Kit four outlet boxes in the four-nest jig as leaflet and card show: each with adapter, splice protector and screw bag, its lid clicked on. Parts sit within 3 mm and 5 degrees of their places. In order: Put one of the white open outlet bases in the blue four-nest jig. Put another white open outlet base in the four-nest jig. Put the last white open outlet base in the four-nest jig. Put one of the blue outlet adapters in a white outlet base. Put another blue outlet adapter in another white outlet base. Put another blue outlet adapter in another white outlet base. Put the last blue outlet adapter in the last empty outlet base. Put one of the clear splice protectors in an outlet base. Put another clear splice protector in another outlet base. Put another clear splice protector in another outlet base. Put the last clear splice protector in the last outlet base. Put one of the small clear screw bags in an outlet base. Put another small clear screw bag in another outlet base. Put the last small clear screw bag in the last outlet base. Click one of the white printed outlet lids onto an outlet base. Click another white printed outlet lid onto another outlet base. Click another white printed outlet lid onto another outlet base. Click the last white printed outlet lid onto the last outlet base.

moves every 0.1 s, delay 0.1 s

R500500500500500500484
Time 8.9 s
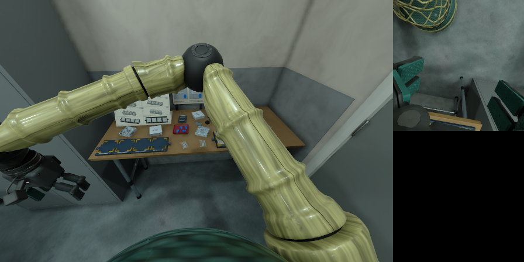C541 R393609294500600501400500498112e502527336

R505501505
R512503513500501500500
R522505524500502500500
R530507534500502500500
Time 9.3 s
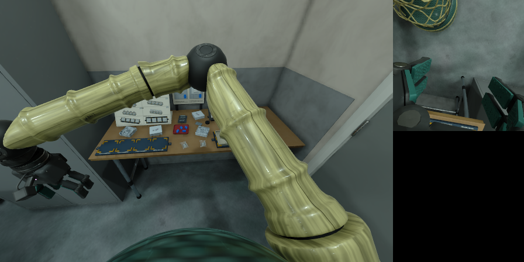C541 R398610299500600501400500500096e508528339

R535509539500503500500
R536509540500503500500
R536509540500503500500
R535509540500503500500
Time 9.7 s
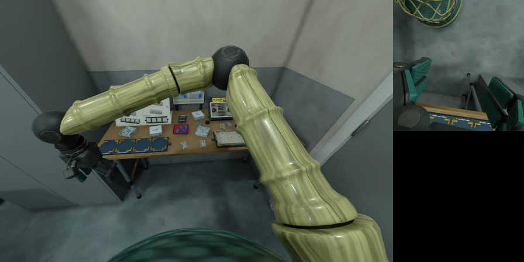C541 R413614316499600500400499504096e526530347

R535510539500503499500
R535509539500503499500
R535509539500502499500
R535508540500502500500
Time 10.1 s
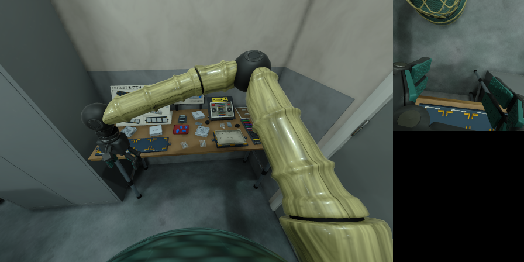C541 R428618333500600500400500507096e544534351

R536509540500503500500
R536509540500503499500
R535509539501503499500
R534509539501503500500
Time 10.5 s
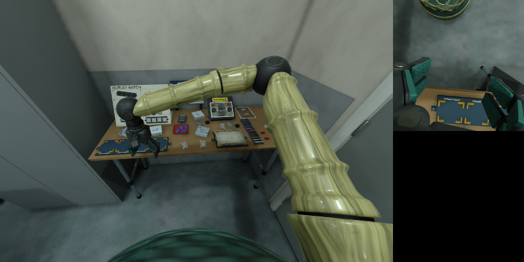C541 R443622350500600500401500512096e561538352

R535509539500503500500
R536509540500503499500
R535509540501503499500
R534509540501503500500
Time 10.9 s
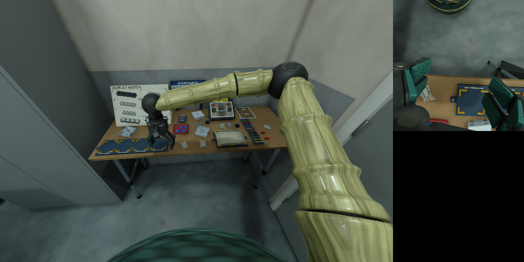C541 R459626367500600500401500516096e575542352

R535509540500503500500
R536509541500503500500
R535509539
R535509539501502500500
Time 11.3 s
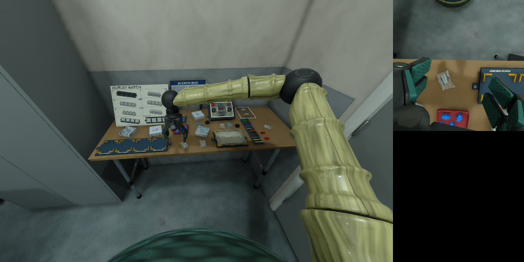C541 R474630385500600500402500519096e586546351

R535509539501503500500
R535509540500504499500
R535509540500503499500
R534509540501503500500
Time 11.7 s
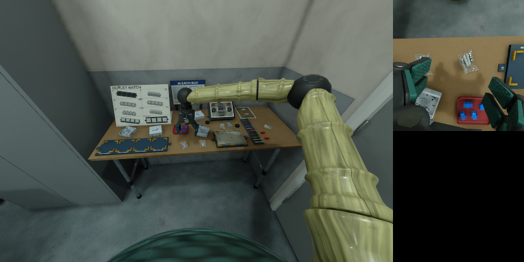C541 R489634402500600499403500524096e594551350

R534510539501503500500
R533511537
R531514534501502500500
R528517531501503500500
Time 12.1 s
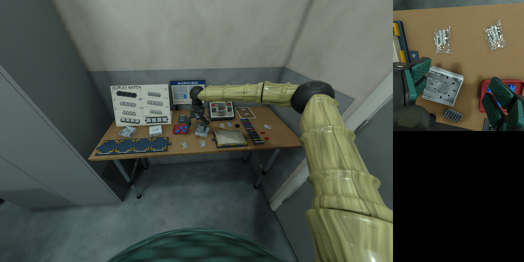C541 R504639418499600500404500527096e599556349

R520520523
R511522514
R504517506
R501507501
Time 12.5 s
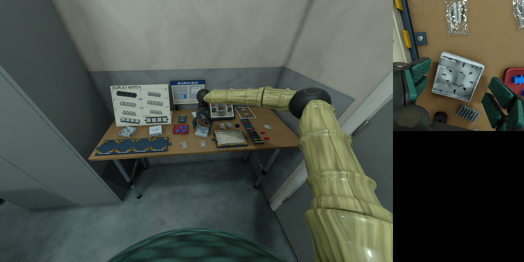C541 R510648425500600500404500529096e600561350

R500500500
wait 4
R499499499
hold
hold
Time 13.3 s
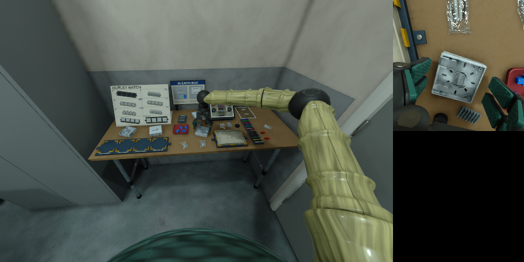C541 R510648425500600500404500529096e600561350

R500501501500501500500
R500507505
R500514509499501499500
R500515507
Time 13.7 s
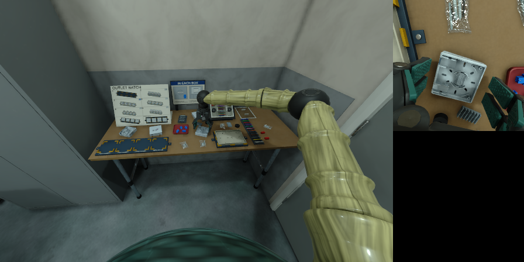C541 R510650427500600500405500530096e598563351

R500512502500501500500
R501506499
hold
R500500500
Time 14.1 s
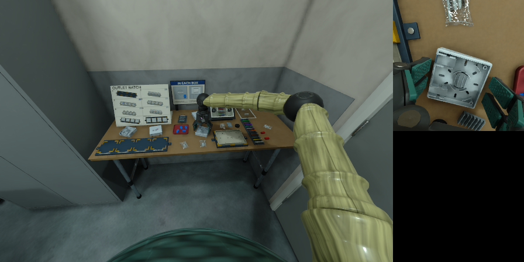C541 R510654428500600499405500531096e597565351

R499500500500500500482
R500500500
hold
hold
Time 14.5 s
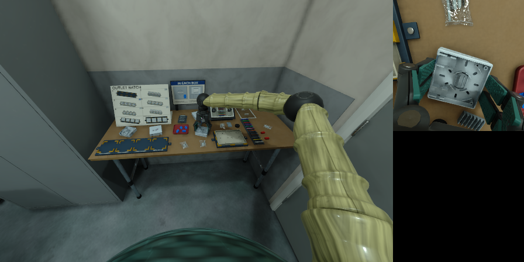C541 R510654428500600499405500531085e597565351

hold
hold
R500500500500500500490
hold
hold
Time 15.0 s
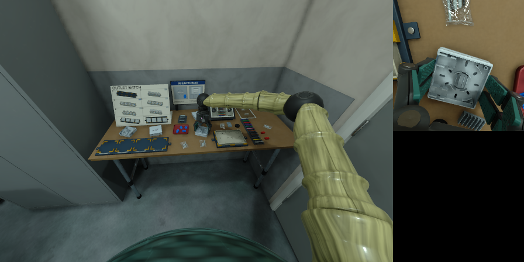C541 R510654428500600499405500531085e597565351

R500501500
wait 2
R499490499
R496479498500501500500
R486471494500506500500
R474471489500512500500
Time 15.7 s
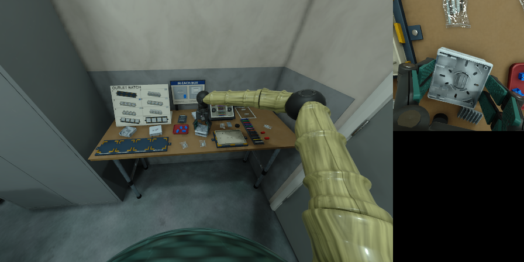C541 R508647427500600499406500535085e596561351

R466478486500516499500
R462488484500517499500
R461495483500517500500
R462498483499517501500
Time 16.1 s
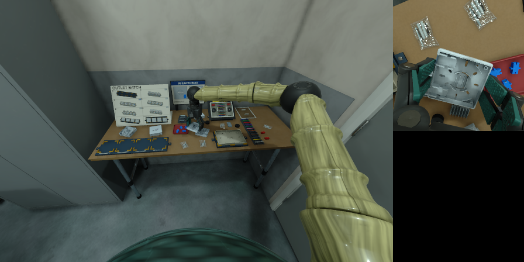C541 R493640420501600500418501557085e588555353

R463499484499518501500
R462499484500518500500
R461499483500517500500
R462499483500517500500
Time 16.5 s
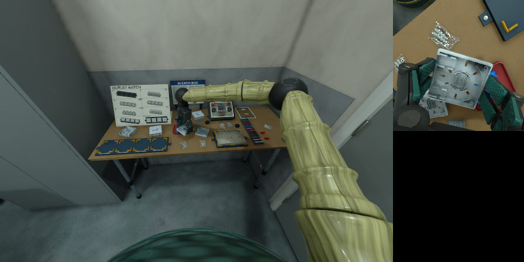C541 R476640413500600499436501576085e577553355

R463500484500517500500
R462500483500518500500
R461500483500518500500
R462500484500517500500
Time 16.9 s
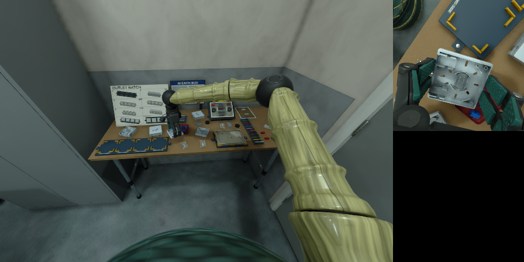C541 R460640406500600499458501591085e564551356

R463503484500517501500
R463506484500518501500
R465512484500516500500
R469516486500514500500
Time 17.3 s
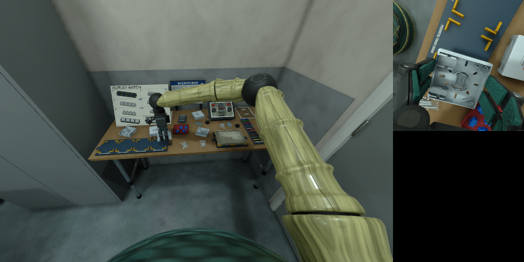C541 R444643399500600499483501598085e551551356

R479520491501509500500
R490519496501505501500
R497512498500502501500
hold
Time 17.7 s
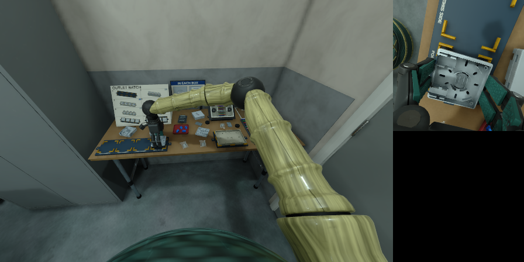C541 R438650397499600500492500600085e545554357

hold
hold
R499505500
R499510501
R499511500
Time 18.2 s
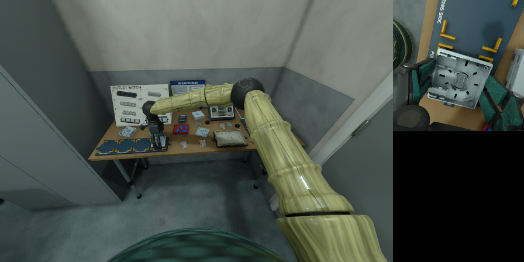C541 R438652397499600500492500600085e544556357

R500508500
hold
hold
hold
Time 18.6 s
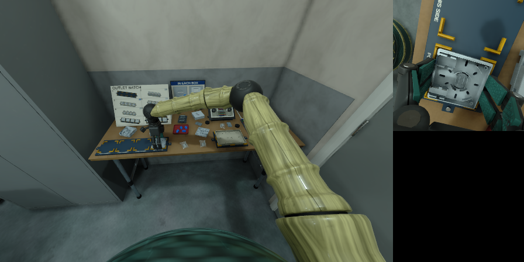C541 R438654397499600500492500600085e544556357

R500502500499500499511
hold
R499501500500500500500
hold
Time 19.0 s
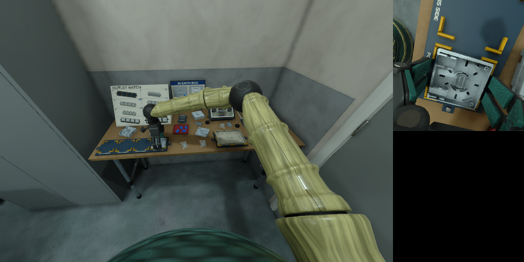C541 R438655397500600500492500600096e544557357

hold
hold
hold
R501489500
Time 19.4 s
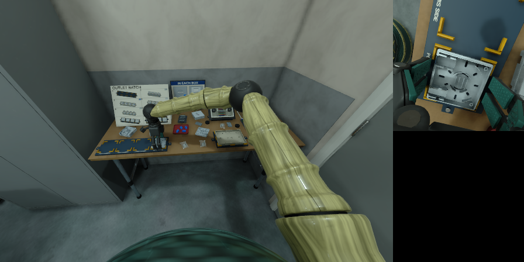C541 R438655397499600500492500600096e544557357

R504477501500498500500
R514470506500493500500
R525471510500488500500
R534478515500485500500
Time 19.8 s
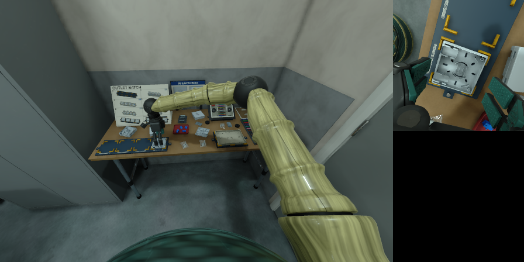C541 R444644399499600500482500598096e551551356

R537487516500483500500
R537495516499483499500
R538498516500482499500
R537500516500482500500
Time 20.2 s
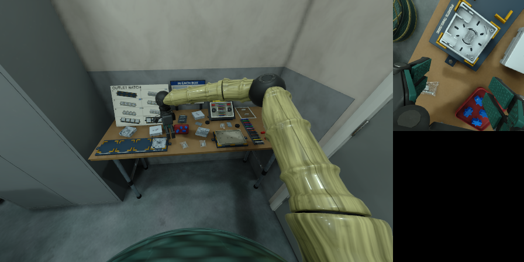C541 R459640406500600500458500591096e564551356

R538500516500482500500
R538500516500483500500
R538500516500483500500
R538499516500482500500
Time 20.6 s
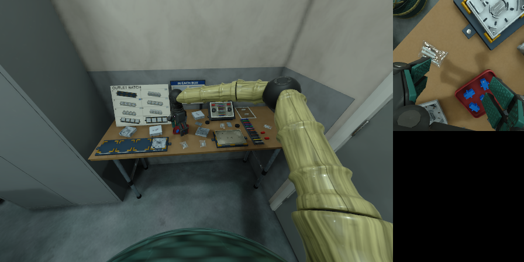C541 R476640413499600500435500576096e577553355

R538499516500482499500
R537500516500483499500
R537501516500483500500
R538503517500482500500
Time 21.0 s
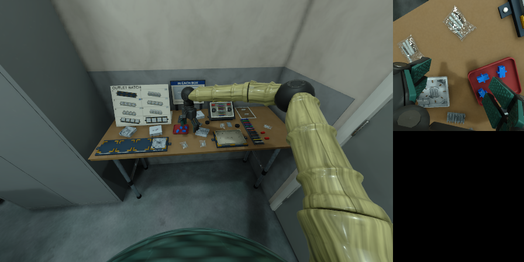C541 R492640420500600500417500556096e588556353

R538505517501482500500
R535511515501484500500
R530516512500486500500
R520520508500490499500
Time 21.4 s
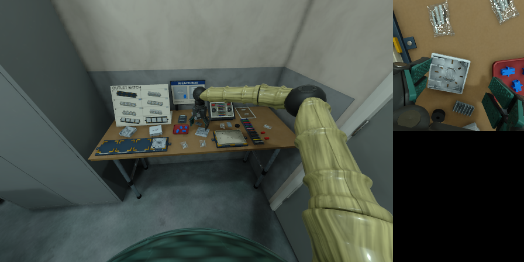C541 R507645426499600500406499534096e597560351

R511520505500495499500
R503512502
R500504500
hold
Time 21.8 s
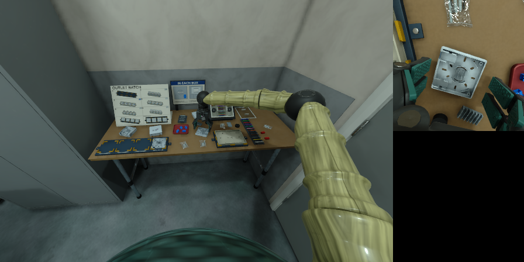C541 R510650428500600500405500530096e597563351

hold
R501508500501501500500
R501516500501502500500
R501516500
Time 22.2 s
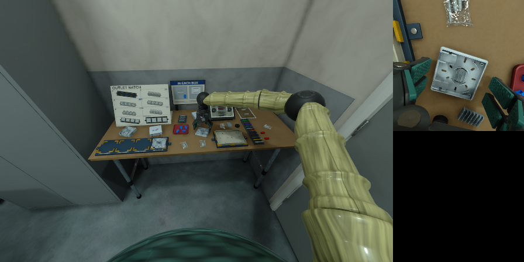C541 R510654428500600500405500531096e598564351

R500511500
R499505500
hold
hold
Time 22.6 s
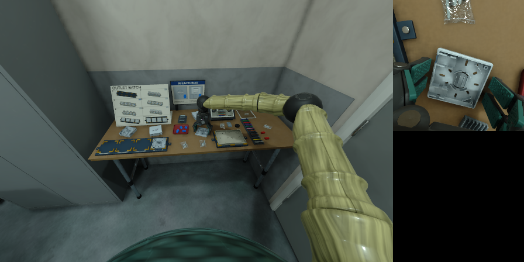C541 R510657428500600500405500532096e597566352

R500499499500500500482
hold
hold
R500500500
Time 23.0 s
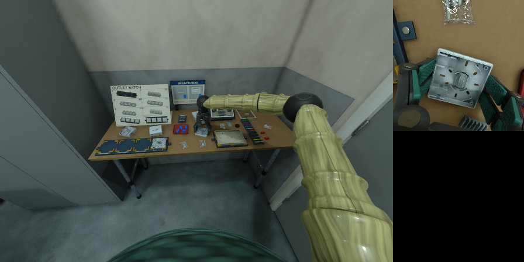C541 R510657428500600500405500532085e597566351

hold
hold
R500490500500500500490
R500479498500501500500
R501469491500506500500
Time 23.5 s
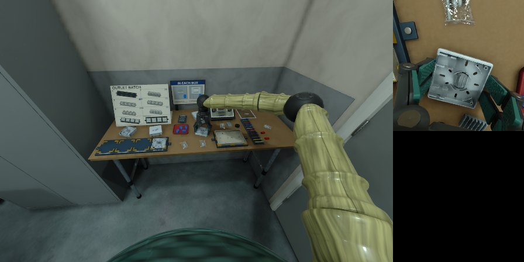C541 R511653427500600501405500532085e598563351

R502468483500511500500
R502474478499514500500
R503483476499516500500
R503490475499517500500
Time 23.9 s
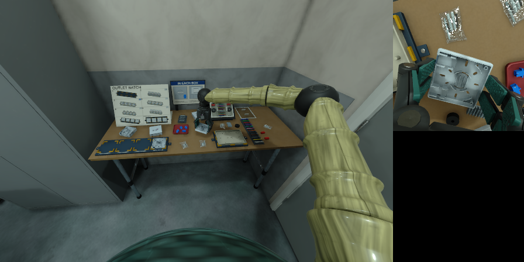C541 R512642419500600501414500551085e604555347

R503493475499517500500
R503495475499517500500
R502497474499516500500
R502498475500516500500e512495493
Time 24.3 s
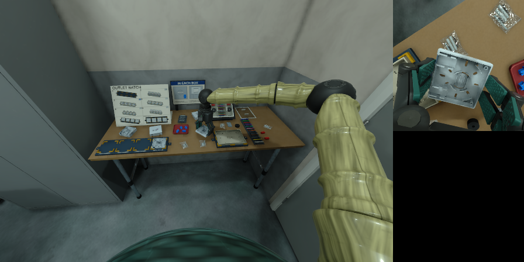C541 R513639408500600501429500570085e610551344

R503499476500516500500
R503500481499512500500
R502500487499508500500
R500500493499505500500
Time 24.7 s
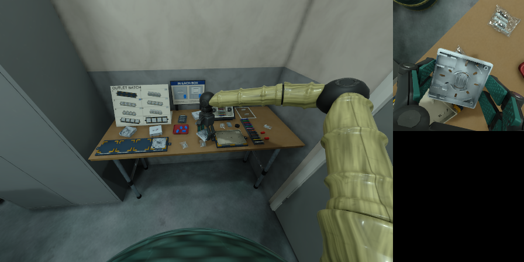C541 R514639400500600501443499582085e614549341

hold
hold
hold
B500500503
B500500514
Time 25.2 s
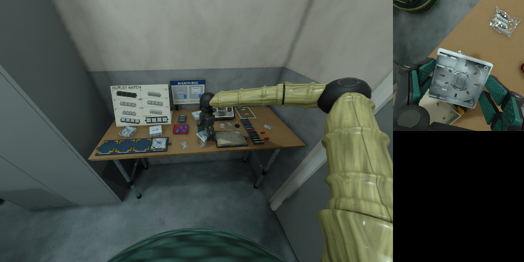C541 R514640399500600500445500583085e613549341

B500500529
R497500501 B500500543
B500500555
R498499500 B500500563
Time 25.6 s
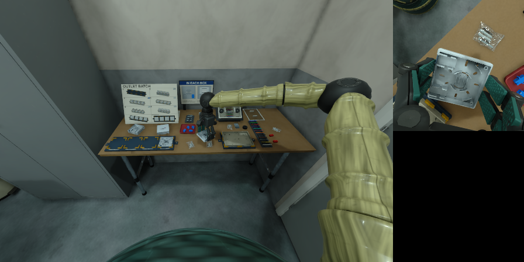C541 R514640400500600500445500583085e610549344

B500500570
R499500500 B500500574
R498500500 B500500572
B500500568
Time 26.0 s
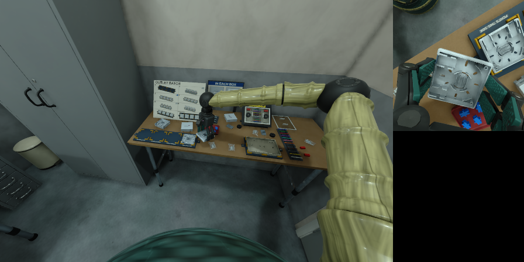C541 R513640400500600500445500583085e610549344

R500499499501499500500 B500500562
R501500499 B500500551
B500500538
R502499500 B500500523
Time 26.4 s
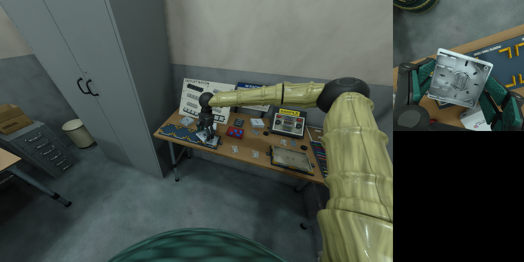C541 R513640399500600501444500583085e612549342

R502499500 B502500510
R502499499 B512500505
R501500500 B526500507
R499503503499501500500 B537500511
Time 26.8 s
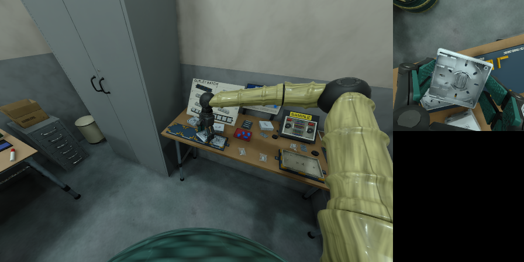C541 R514639400500600501444499583085e613549345

R499503503 B540500512
B535500511
B522500507
hold
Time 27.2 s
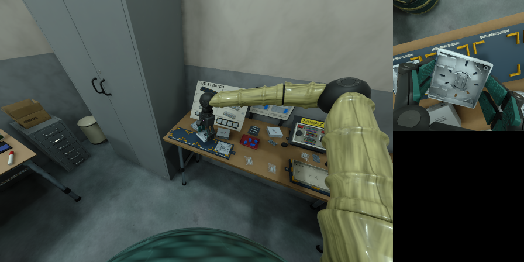C541 R514640399500600500445500583085e613549341

hold
hold
hold
hold
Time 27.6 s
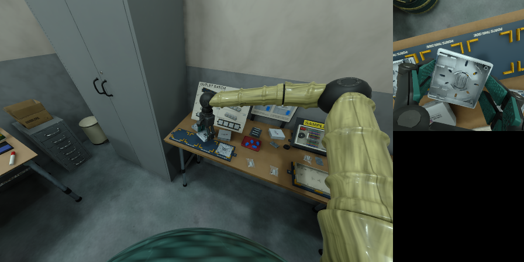C541 R514639400500600501445500583085e614549341

hold
hold
hold
hold
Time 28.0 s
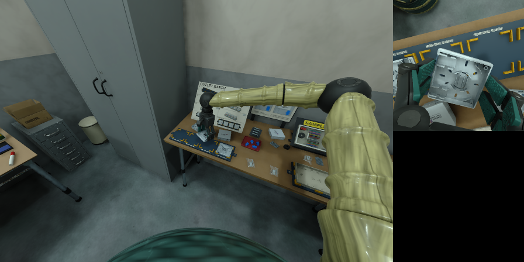C541 R514639400500600500445500583085e614549341

R500500499500504500500
R501500498500508500500
R502501498500512500500
R502502497500515500500
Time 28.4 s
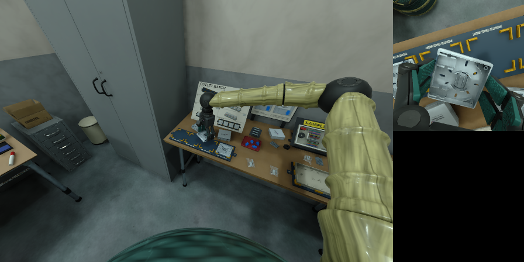C541 R515640399500600500452500588085e614549341

R502503497500517500500
R502503497500518500500
R503503496500518500500
R503503496500517500500
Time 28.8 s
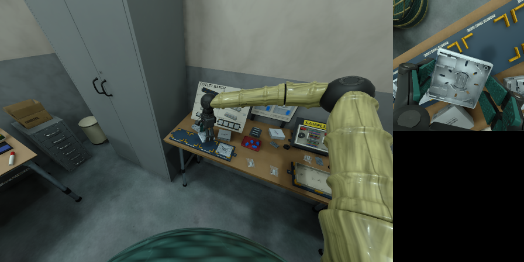C541 R516641398500600501476500597085e615547340

R502503497500517500500
R502503498499518499500
R502504497499518499500
R502505497500517500500
